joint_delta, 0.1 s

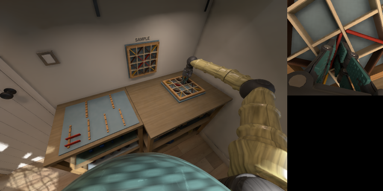R joints 88 51 84 65 94 81 -138, 901 -514 848, 1 4 -100, 47 88 4, 10. Torso joints 607. Base. Camera 132 -10 1458, 71 -8 -70, -11 -99 0

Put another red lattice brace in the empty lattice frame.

R514504500511502513510500 B500500500
